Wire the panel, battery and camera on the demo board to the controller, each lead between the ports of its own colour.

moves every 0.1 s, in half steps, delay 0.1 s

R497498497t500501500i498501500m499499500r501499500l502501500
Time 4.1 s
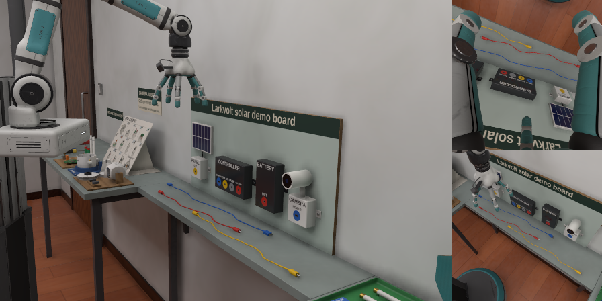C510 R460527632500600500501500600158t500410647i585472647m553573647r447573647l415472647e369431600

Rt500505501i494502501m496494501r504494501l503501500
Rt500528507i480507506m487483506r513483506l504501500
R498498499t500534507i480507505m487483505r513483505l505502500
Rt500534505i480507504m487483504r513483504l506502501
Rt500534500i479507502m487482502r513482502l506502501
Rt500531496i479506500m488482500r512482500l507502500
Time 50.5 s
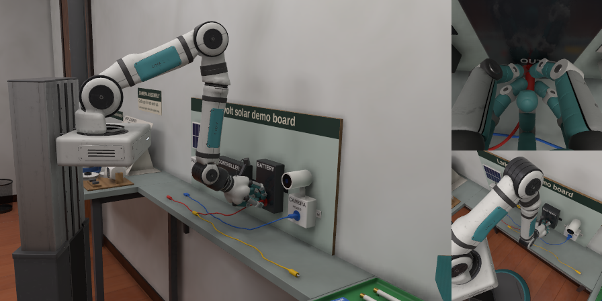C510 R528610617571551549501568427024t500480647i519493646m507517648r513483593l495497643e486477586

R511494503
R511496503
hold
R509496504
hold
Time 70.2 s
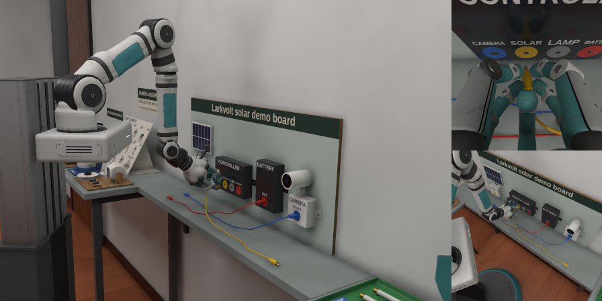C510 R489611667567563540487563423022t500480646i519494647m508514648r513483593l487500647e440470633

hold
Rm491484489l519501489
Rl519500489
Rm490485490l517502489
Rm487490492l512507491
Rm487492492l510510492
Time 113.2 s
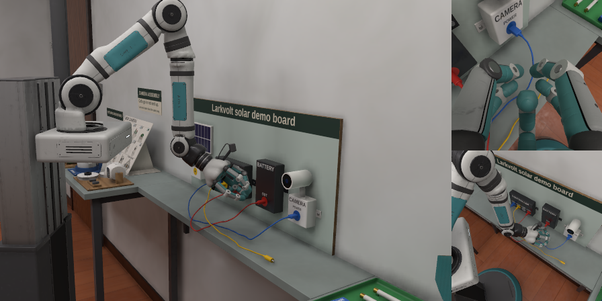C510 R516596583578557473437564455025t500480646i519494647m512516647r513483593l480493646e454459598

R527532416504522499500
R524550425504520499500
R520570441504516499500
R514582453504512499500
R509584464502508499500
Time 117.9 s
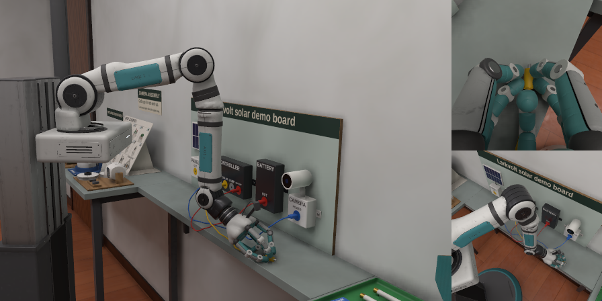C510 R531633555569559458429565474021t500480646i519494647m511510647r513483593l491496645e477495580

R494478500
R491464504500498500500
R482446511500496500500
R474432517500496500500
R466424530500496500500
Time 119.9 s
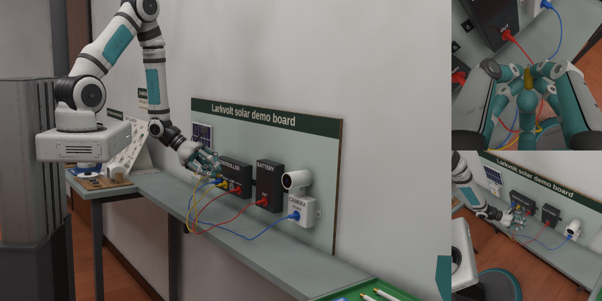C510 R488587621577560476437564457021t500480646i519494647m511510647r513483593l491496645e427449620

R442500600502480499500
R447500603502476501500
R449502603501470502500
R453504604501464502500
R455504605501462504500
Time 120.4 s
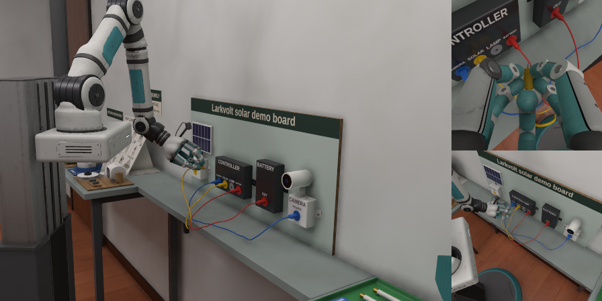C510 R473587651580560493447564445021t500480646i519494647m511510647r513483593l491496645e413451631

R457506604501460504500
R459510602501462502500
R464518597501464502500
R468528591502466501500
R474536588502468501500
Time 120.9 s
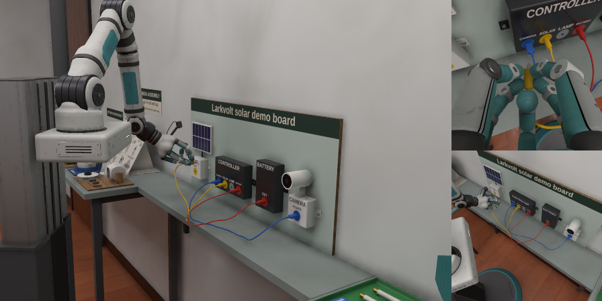C510 R461590680576561521468563429021t500480646i519494647m511510647r513483593l491496645e406455637

R476540583501470502500
R480542580501472502500
R483542577501476502500
R488540571502480501500
R494536564502486501500
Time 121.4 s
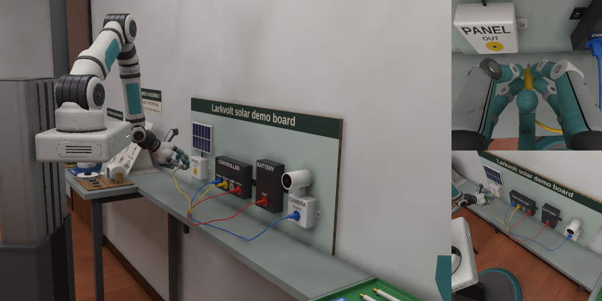C510 R455602704568562540487563423021t500480646i519494647m511510647r513483593l491497645e406466647

R501532558501490502500
R506524546500492500500
R509518533
R509510518
R508504508501498502500
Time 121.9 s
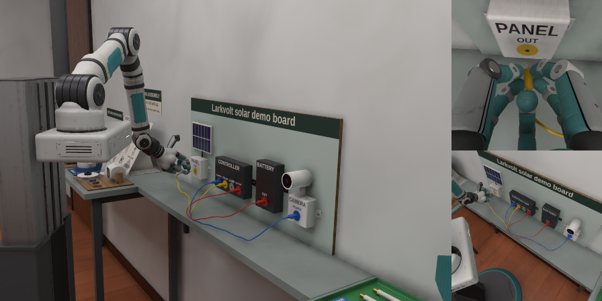C510 R455610720564562546494563423021t500480646i519494647m511510647r513483593l491497645e407476653

hold
R501500498
R499500498502500499500
hold
hold
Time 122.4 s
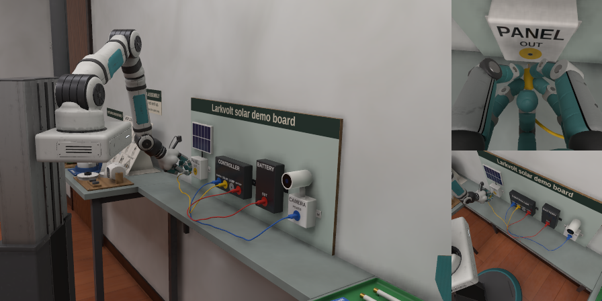C510 R456611721563562547494564423021t500480646i519494647m511510647r513483593l491497645e408477654

hold
hold
hold
hold
hold
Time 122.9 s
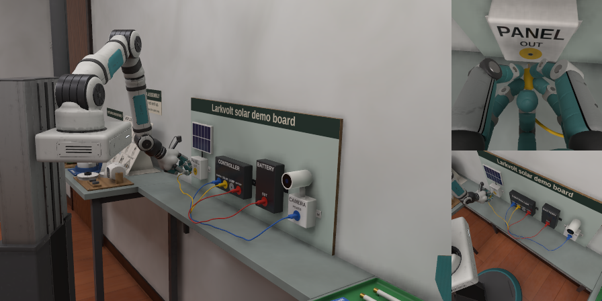C510 R456611721563562547494564423021t500480646i519494647m511510647r513483593l491497645e408477654

hold
hold
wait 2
R504496501500506500500
R507496504499510498500
R510496508499510498500
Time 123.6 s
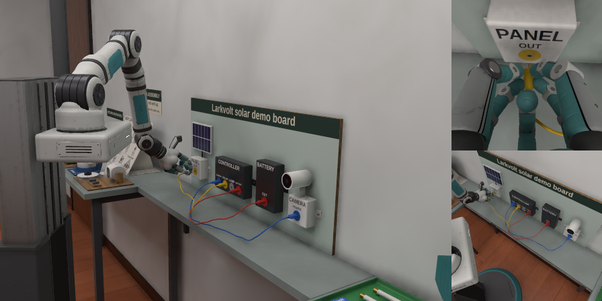C510 R457611721564562545492564423021t500480646i519494647m511510647r513483593l491497645e408478654

R513494509502510499500
R512494507503508497500
R511496503505502495500
R509498504506500490500
R512498505507500488500
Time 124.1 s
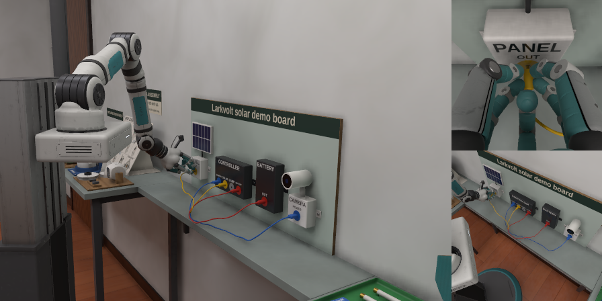C510 R460610723569559542490566425021t500480646i519494647m511510647r513483593l490498645e408480655

R512496507507500488500
R512494507508500490500
hold
hold
hold
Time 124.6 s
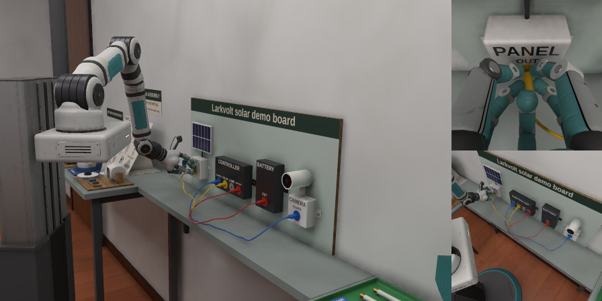C510 R461610724573552544495569428022t500480646i519494647m509512647r513483593l490499645e408483657

R505498505
R503498503
R500498500
R498498499
hold
R500498500
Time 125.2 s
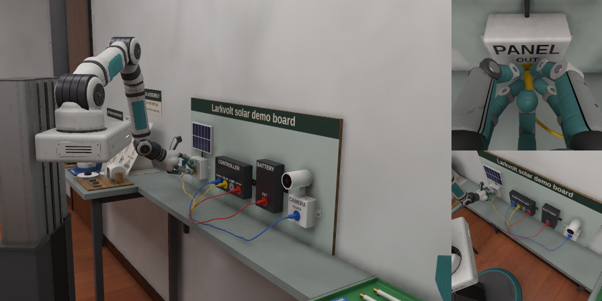C510 R461610724573552544495569428022t500480646i519494647m510512647r513483593l490498645e407484657

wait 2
Rm502502500l495498499
Rm503504500l492497500
Rm504505500l492497500
Rm503504500l492497500
Rm500501500
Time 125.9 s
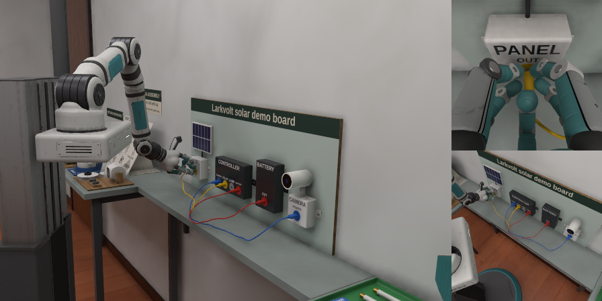C510 R461610724573551545495570428024t500480646i519494647m512514647r513483593l485496644e407484657

Rm498499500l498499501
Rl501500502
Rm498499499
Rl502500501
hold
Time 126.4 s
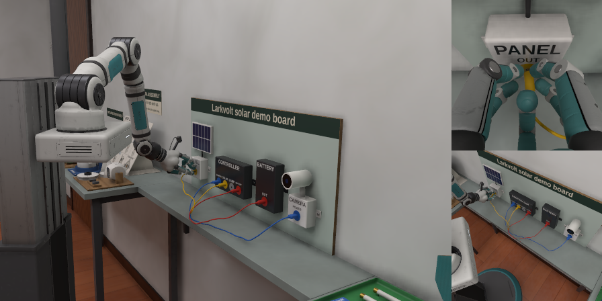C510 R461610724573551545495570428024t500480646i519494647m512515647r513483593l481494646e407484657

Rm498499499
Rm497499499
Rm496499499
R497500495m496498499
R494502491501498498500
R491506488503498495500m499498500
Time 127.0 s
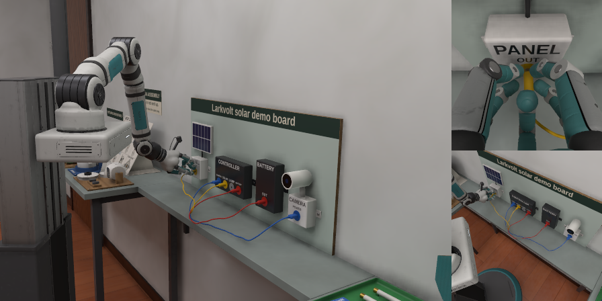C510 R460610724573551545495570428023t500480646i519494647m509515646r513483593l482494646e407484657

R488506487503498495500m500499500
R490506486503500495500m502500500
R493504489m503501500
R496502493501500498500m502501500
hold
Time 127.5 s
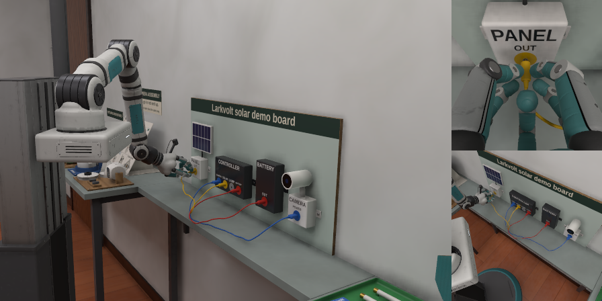C510 R458612721575548547498571430023t500480646i519494647m510513646r513483593l482494646e405486658

Rm500501500l501500501
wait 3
R501498498
R502498499
hold
hold
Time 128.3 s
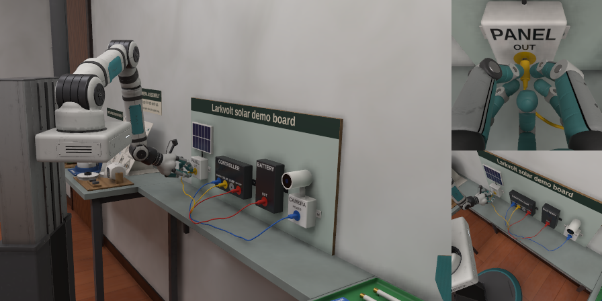C510 R458612721575547547499572430024t500480646i519494647m511515646r513483593l483494647e405486658

hold
Rm491489495l513505495
Rm491488493l515505492
Rm491488493l515505492
Rm491488491l515505490
Rm490488490l516506488
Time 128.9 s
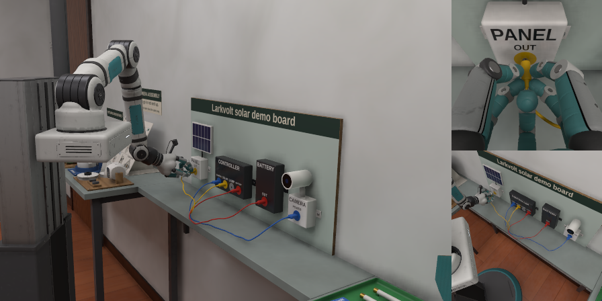C510 R458612721575547547499571430018t500480646i519494647m506507643r513483593l491496644e405486658

Rl515507488
Rm489490491
Rm489491491
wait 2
R502498499
R502498501
R505498505500500500500
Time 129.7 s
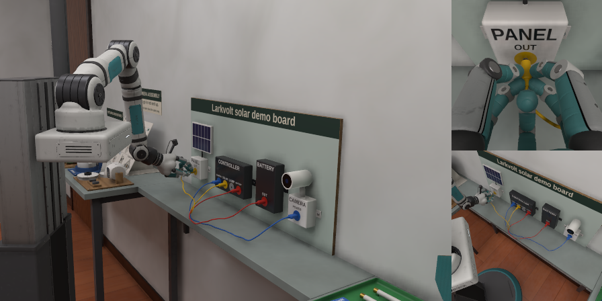C510 R458612721575547547499571430017t500480646i519494647m507505643r513483593l493496643e405486658

R510496508
R515494509
R517494510
R522494511
R524494512l515505489
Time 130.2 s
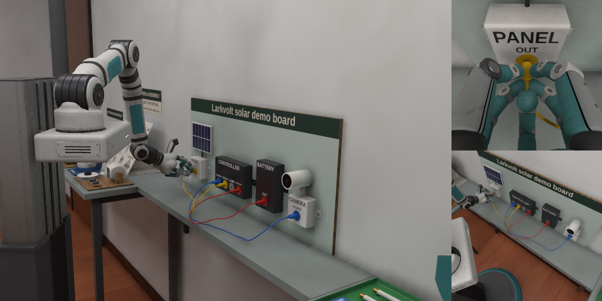C510 R459612722575547547499571430017t500480646i519494647m505508643r513483593l492498642e406486658

R522494513
hold
R509498504
R502500499
R497502495
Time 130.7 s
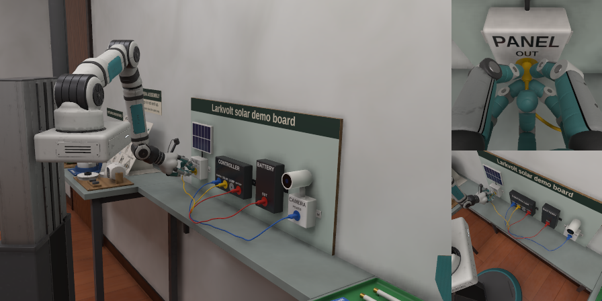C510 R459612723575547547499571430017t500480646i519494647m505508642r513483593l491498642e407486658

R494502493
R494500493
Rl514508489
Rm489492492
hold
Rm502504500l498500499
Rm505507500l492497500
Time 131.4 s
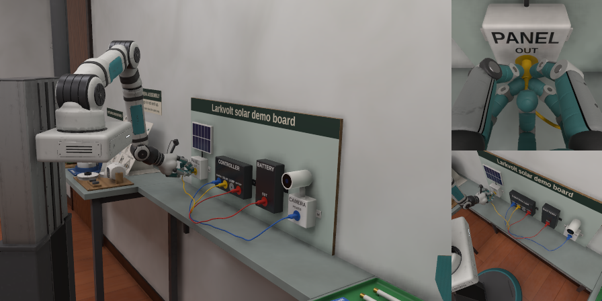C510 R459612722575547547499571430017t500480646i519494647m506505643r513483593l493495642e406487658

Rm505507500l492497500
Rm506507500l492497500
Rm505508500l491498500
Rm507511503l487498503
Rm505509504l489499504
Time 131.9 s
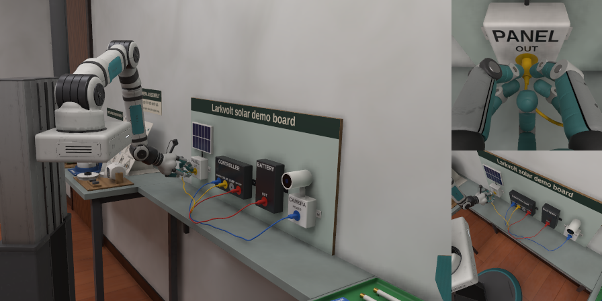C510 R458612722575547547499571430024t500480646i519494647m513514642r513483593l484492642e406487658

Rl493499504
Rm501503502
Rm500501501l499500501
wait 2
R497496497
R492490494
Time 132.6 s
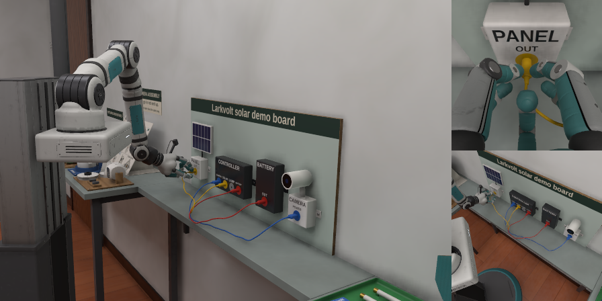C510 R458612722575547547499571430031t500480646i519494647m517523647r513483593l473491646e406487658

R484482488
R477476483
R470468479
R464458474
R459452471
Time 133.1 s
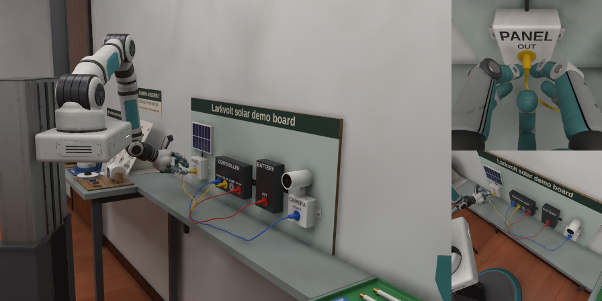C510 R452606718575547547499571430031t500480646i519494647m517523647r513483593l473491646e402481657

R459450471
R462452475
R470458479
R477470485
R487482489
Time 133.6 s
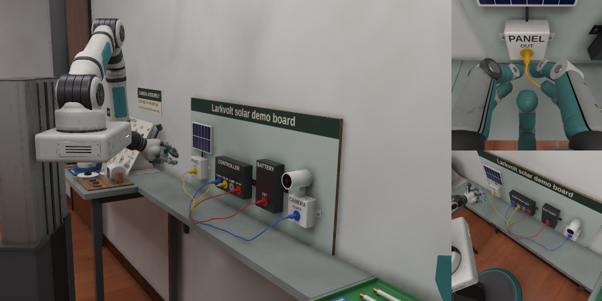C510 R442594712575547547499571430031t500480646i519494647m517523647r513483593l473491646e395468650

hold
R499496498
hold
hold
hold
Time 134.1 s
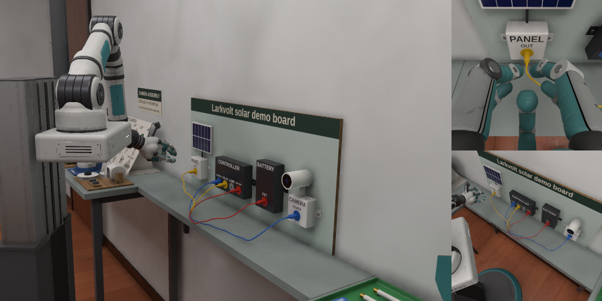C510 R441593711575547547499571430031t500480646i519494647m517523647r513483593l473491646e393466649

hold
hold
hold
hold
hold
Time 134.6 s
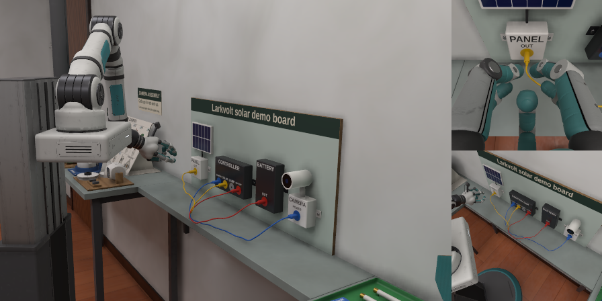C510 R441593711575547547499571430031t500480646i519494647m517523647r513483593l473491646e393466649

done
